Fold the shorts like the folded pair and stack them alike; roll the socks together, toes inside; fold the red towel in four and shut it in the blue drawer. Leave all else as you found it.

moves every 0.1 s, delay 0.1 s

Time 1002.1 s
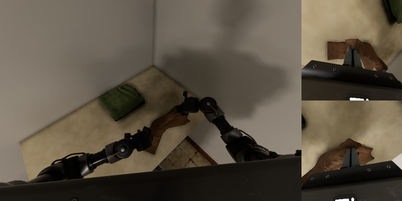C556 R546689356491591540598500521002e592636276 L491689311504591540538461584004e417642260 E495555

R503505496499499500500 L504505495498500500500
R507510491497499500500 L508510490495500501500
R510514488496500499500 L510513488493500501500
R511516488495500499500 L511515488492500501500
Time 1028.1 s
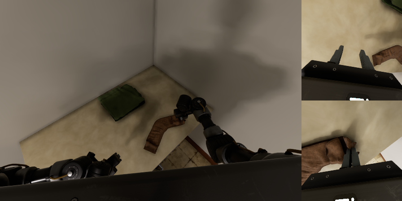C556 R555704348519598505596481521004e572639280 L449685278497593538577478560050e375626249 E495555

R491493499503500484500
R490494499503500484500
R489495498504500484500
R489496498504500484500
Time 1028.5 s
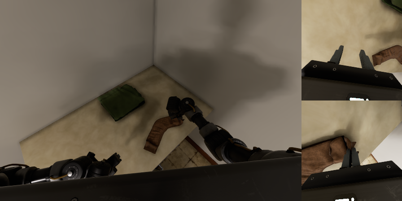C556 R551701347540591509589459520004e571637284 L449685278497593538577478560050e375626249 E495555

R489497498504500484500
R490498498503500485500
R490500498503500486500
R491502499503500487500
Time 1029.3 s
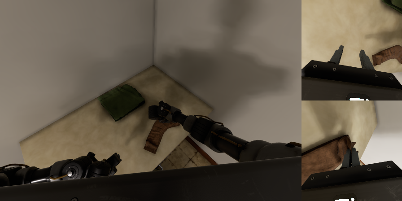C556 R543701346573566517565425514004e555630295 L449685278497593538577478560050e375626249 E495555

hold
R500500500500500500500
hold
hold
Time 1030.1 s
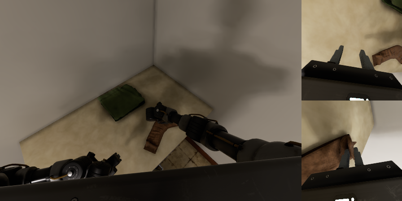C556 R542701346577562517560421514027e551629296 L449685278497593538577478560050e375626249 E495555

R490494497500500503500
R483492495499500504500
R482492495498500506500
R486492497498500508503
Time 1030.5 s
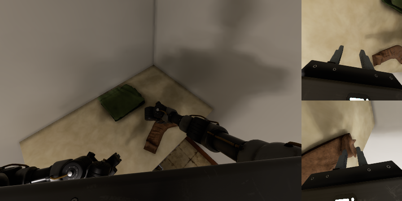C556 R538699345574565517563424514028e551629295 L449685278497593538577478560050e375626249 E495555

R495492499497500512500
R502491500496500515500
R508490502496500517500
R510490502496500518503
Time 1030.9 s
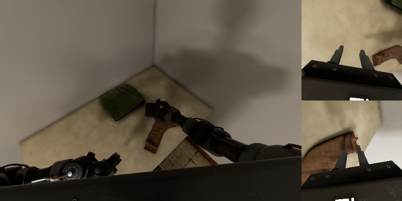C556 R535696344563577514575436517031e557633291 L449685278497593538577478560050e375626249 E495555

R512492502496500518500
R512494503496500518500
R511497503496500518500
R509500502496500518500
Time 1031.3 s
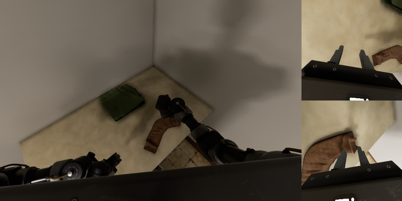C556 R539692345540591509589459520034e563639281 L449685278497593538577478560050e375626249 E495555

R509502502496500518500
R508503502496500517504
R508503502496500516500
R508504502497500515500e482499500
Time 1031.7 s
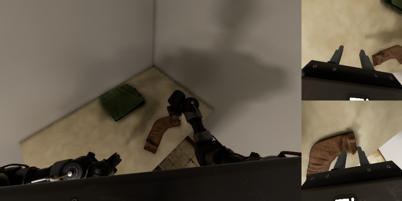C556 R544693346512599503597488522035e556642274 L449685278497593538577478560050e375626249 E495555

R508505502497501514500
R507506502497501513500
R507506501497500513500
R507507501497500512500
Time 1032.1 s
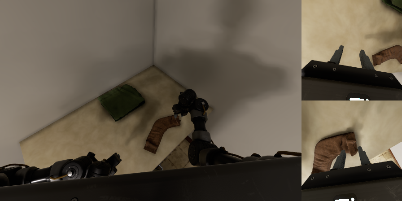C556 R546695347494600499597506522038e552641275 L449685278497593538577478560050e375626249 E495555

R507507501497500511503
R506507502498500511500
R503504501499500507500
hold
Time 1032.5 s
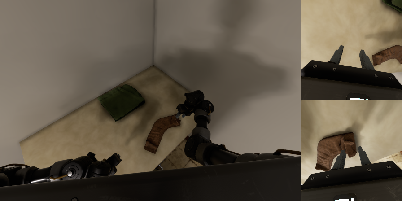C556 R549698347476597495595524521041e549638280 L449685278497593538577478560050e375626249 E495555

hold
hold
hold
hold
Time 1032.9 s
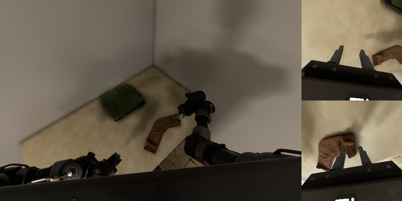C556 R549698347474597495594526521041e549638280 L449685278497593538577478560050e375626249 E495555

hold
hold
hold
R500500501
hold
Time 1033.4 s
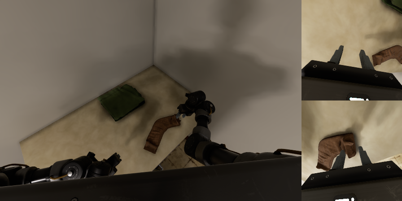C556 R549698347475597495594526521041e549638280 L449685278497593538577478560050e375626249 E495555

hold
hold
R499505499499500505500
R497511499498500509504
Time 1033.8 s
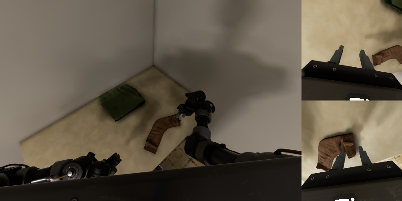C556 R549699348472596494594528521041e549638281 L449685278497593538577478560050e375626249 E495555

R495515499497500511500
R495516499497500511500
R495515499498500507500
R496513499500500503500
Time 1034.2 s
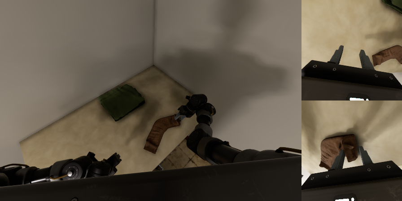C556 R547705347459591491589542520045e553636284 L449685278497593538577478560050e375626249 E495555

R498508499
R499503499
hold
hold
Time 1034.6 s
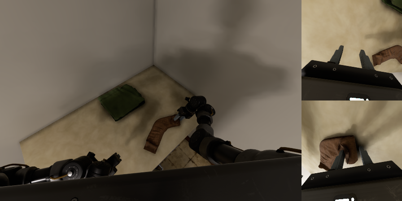C556 R547707347459591491588542520045e555637284 L449685278497593538577478560050e375626249 E495555

hold
R499501500500500500492
R498502499500500500484
R497502499
R497502499500500500483
R498501500
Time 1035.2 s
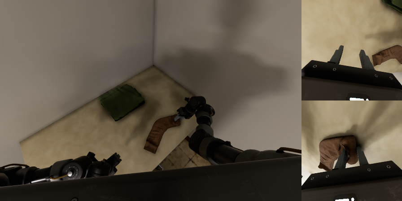C556 R546708347459591491588542520023e554637284 L449685278497593538577478560050e375626249 E495555

R498501500500500500492
R497501500
R497501500
hold
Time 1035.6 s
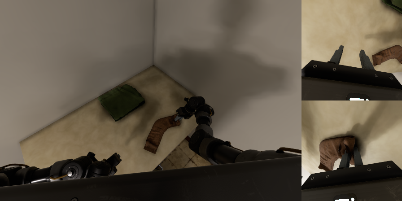C556 R545708347459591491589542520014e554637284 L449685278497593538577478560050e375626249 E495555

hold
R500500499500500500493
R500500499500500500493
hold
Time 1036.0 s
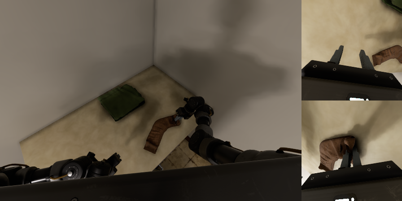C556 R545708347459591491588542520007e554637283 L449685278497593538577478560050e375626249 E495555

hold
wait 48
R500497500501500496500
R499494500502500491500
R498492499503500488500
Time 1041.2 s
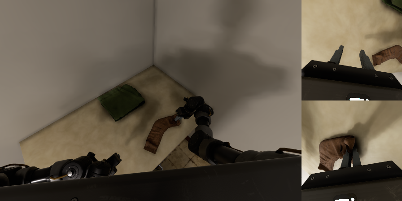C556 R544707346462592492590539520007e553637282 L449685278497593538577478560050e375626249 E495555

R498491499503500488500
R498491499503500487500
R498491500503500486500
R498493500503500486500
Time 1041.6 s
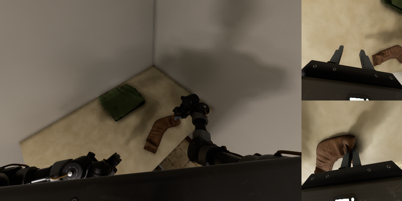C556 R544704346480598496596520522007e552640277 L449685278497593538577478560050e375626249 E495555

R497494500503500486500
R496495499504500484500
R494496499504500483500
R494498498504500483500
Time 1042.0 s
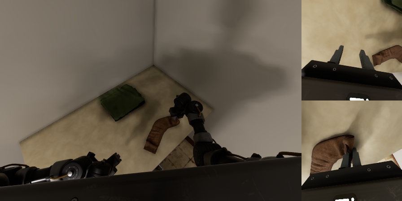C556 R542701346502600501598498522007e557642273 L449685278497593538577478560050e375626249 E495555

R493498498504500483500
R492498498504500482500
R492497498504500481500
R492497498504500481500
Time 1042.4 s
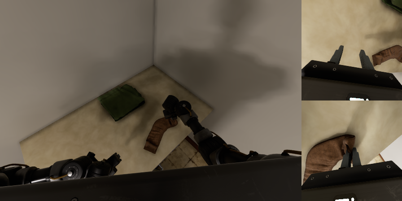C556 R539700345528596506594472521007e564640277 L449685278497593538577478560050e375626249 E495555

R492498498504499482500
R493498498504499483500
R493499498504500483500
R493500498504500484500
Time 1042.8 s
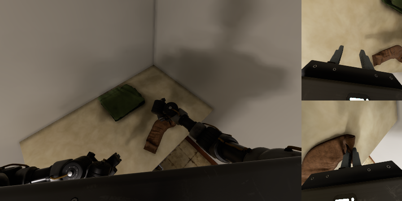C556 R536700344551585512583447519007e563636286 L449685278497593538577478560050e375626249 E495555

R493501499504500484500
R494502499503500485500
R494502499503500486500
R495503498503500487500
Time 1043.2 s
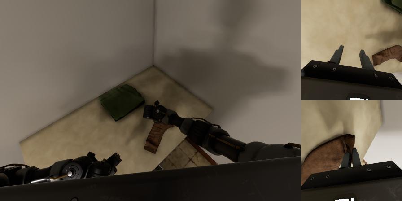C556 R533700344571569516567427515007e550630294 L449685278497593538577478560050e375626249 E495555

R495504498503500488500
R495504499502500489500
R495503499502500489500
R497502499502500493500
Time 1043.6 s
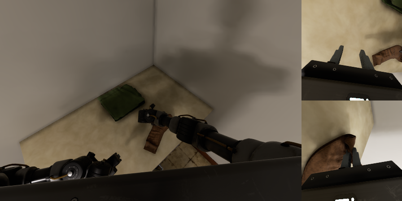C556 R532702344580557518555418513007e539627295 L449685278497593538577478560050e375626249 E495555

hold
R501500500
hold
hold
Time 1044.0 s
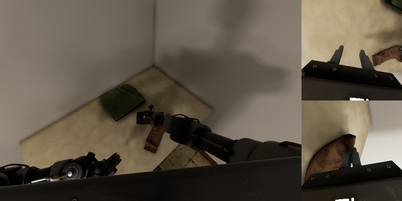C556 R531702344583553519552415511007e532624295 L449685278497593538577478560050e375626249 E495555

hold
hold
hold
hold
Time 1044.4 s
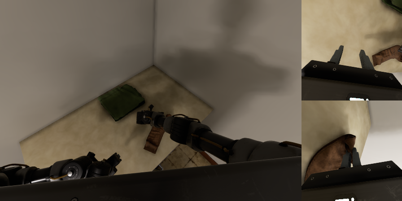C556 R531702344583553519552415511007e532624295 L449685278497593538577478560050e375626249 E495555

R500504499e494501496
R499506499500500500516e488499494
R500502500e497500498 Le501502495
R501496501500500500521e511503502
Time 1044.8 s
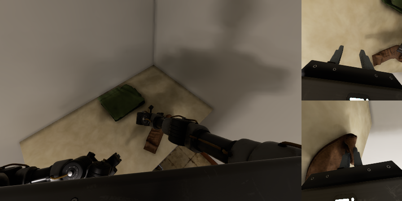C556 R531704343583553518552415512019e529624293 L449686278497593538577478560050e375626249 E495555

R501494501e517505502
R498493499500500502500e514504502
R489493497499500503500e505501500
R481494495499500503503
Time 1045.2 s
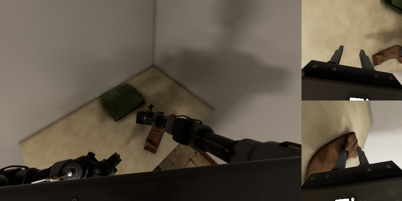C556 R529701343581555518554417512033e534626294 L448686278497593538577478560050e375627248 E495555

R478494494499500505500
R483492496499500507500
R493491498497499511500
R500490500496499515500
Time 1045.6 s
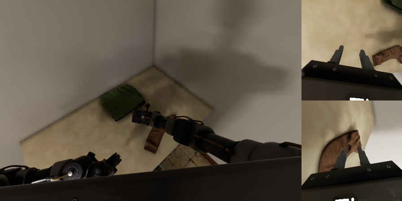C556 R523698342577562518560421514036e536627294 L449686278497593538577478560050e376627248 E495555

R506488501495499517500
R508486502495499518504
R509486502495499518500
R510488502496499519500
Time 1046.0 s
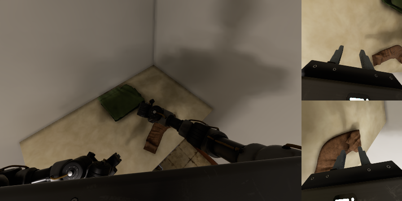C556 R524693342558580514578440520040e551633290 L449686278497593538577478560050e375627248 E495555

R510494502495499519500
R510498502495498518500
R509501502495498517500
R509502502495498517500
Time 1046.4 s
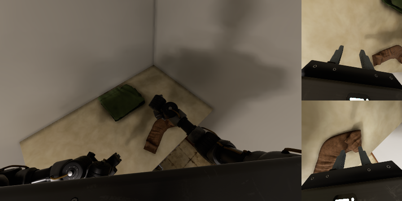C556 R528691343534593509590464525040e560639281 L449686278497593538577478560050e375627248 E495555

R508502502495498516503
R509502502495498516500
R509503503496498515500
R510504502496498514500
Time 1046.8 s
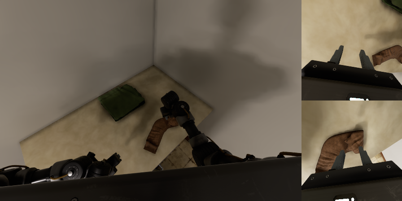C556 R532692344508600502595492529043e555643271 L449686278497593538577478560050e375627248 E495555

R510504502496498513500
R509504501496499512500
R505503501498499507500
R502501501
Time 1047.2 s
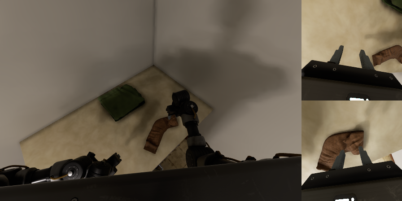C556 R536693344492600497595508531043e549642270 L449686278497593538577478560050e375627248 E495555

R501500500500500500500e504501499
Re505502498
hold
R502501500499500502500
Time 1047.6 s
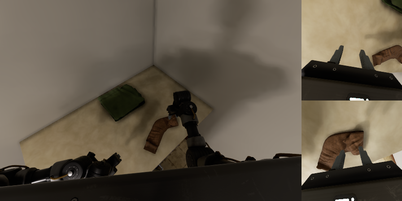C556 R536693344492600497594509532043e549643269 L449685278497593538577478560050e375627248 E495555

R505503502498499506500
R507505503497499510500
R508506502496499511500
R507505501497499509500
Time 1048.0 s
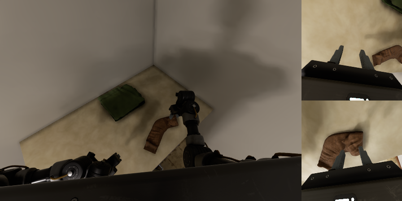C556 R538695345481598493593520532043e546642271 L449685278497593538577478560050e375627248 E495555

R504503501499499505500
hold
hold
hold
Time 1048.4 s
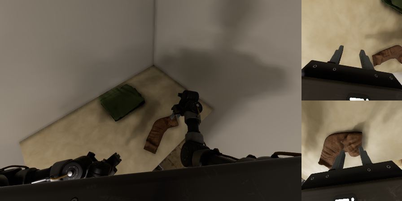C556 R539696345475596491591526533043e544640273 L449685278497593538577478560050e375627248 E495555

hold
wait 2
R504502501499501503503
R508504502498503507500
R509506503497504510500
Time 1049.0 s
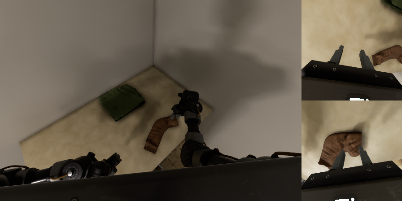C556 R540696346474596491591527532043e544640274 L449685278497593538577478560050e375627248 E495555

R508508503496505511500
R506510503496505512500
R504511502496505513500
R501512501497504511500
